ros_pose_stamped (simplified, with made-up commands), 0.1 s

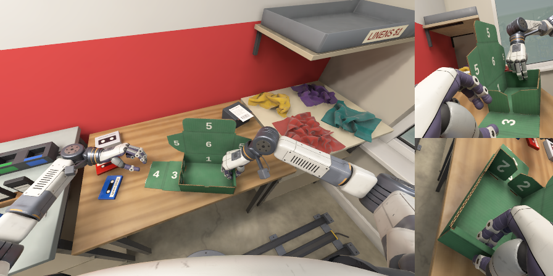R 422 -123 790, -2 -14 -99, 12 98 -14, 4, tips 15 37 124, 24 56 125, 6 56 124, -10 43 56, -22 41 51. L 462 243 836, -22 -72 -65, -44 67 -60, 30, tips 15 -25 124, 24 -70 125, 6 -70 125, -10 -40 66, -22 -39 60. Base. Camera 125 -4 1379, 65 -3 -76, -5 -100 0
right_pose: {position: {x: 0.4218, y: -0.1233, z: 0.7899}, orientation: {x: -0.058, y: -0.996, z: 0.069, w: 0.007}}
right_gripper: {position: 0.0036}
right_thumb: {thumb_x: 0.0149, thumb_y: 0.0370, thumb_z: 0.1235}
right_index: {index_x: 0.0239, index_y: 0.0555, index_z: 0.1249}
right_middle: {middle_x: 0.0064, middle_y: 0.0558, middle_z: 0.1243}
right_ring: {ring_x: -0.0105, ring_y: 0.0430, ring_z: 0.0557}
right_little: {little_x: -0.0220, little_y: 0.0415, little_z: 0.0510}
left_pose: {position: {x: 0.4620, y: 0.2430, z: 0.8363}, orientation: {x: 0.166, y: -0.894, z: 0.369, w: 0.194}}
left_gripper: {position: 0.0295}
left_thumb: {thumb_x: 0.0148, thumb_y: -0.0251, thumb_z: 0.1241}
left_index: {index_x: 0.0239, index_y: -0.0696, index_z: 0.1251}
left_middle: {middle_x: 0.0061, middle_y: -0.0696, middle_z: 0.1248}
left_ring: {ring_x: -0.0098, ring_y: -0.0401, ring_z: 0.0658}
left_little: {little_x: -0.0216, little_y: -0.0393, little_z: 0.0595}
base: {forward: 0.0000, left: 0.0000, turn_left: 0.000}

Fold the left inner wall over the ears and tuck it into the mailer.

right_pose: {position: {x: 0.4217, y: -0.1250, z: 0.7839}, orientation: {x: -0.058, y: -0.996, z: 0.063, w: 0.007}}
right_gripper: {position: 0.0000}
right_thumb: {thumb_x: 0.0201, thumb_y: 0.0696, thumb_z: 0.1071}
right_index: {index_x: 0.0207, index_y: 0.0413, index_z: 0.1188}
right_middle: {middle_x: 0.0052, middle_y: 0.0427, middle_z: 0.1180}
right_ring: {ring_x: -0.0107, ring_y: 0.0433, ring_z: 0.0555}
right_little: {little_x: -0.0215, little_y: 0.0414, little_z: 0.0510}
left_pose: {position: {x: 0.4640, y: 0.2548, z: 0.8296}, orientation: {x: 0.103, y: -0.920, z: 0.349, w: 0.144}}
left_gripper: {position: 0.0315}
left_thumb: {thumb_x: 0.0147, thumb_y: -0.0235, thumb_z: 0.1244}
left_index: {index_x: 0.0240, index_y: -0.0701, index_z: 0.1252}
left_middle: {middle_x: 0.0060, middle_y: -0.0700, middle_z: 0.1249}
left_ring: {ring_x: -0.0098, ring_y: -0.0402, ring_z: 0.0659}
left_little: {little_x: -0.0214, little_y: -0.0393, little_z: 0.0598}
base: {forward: 0.0000, left: 0.0001, turn_left: 0.000}
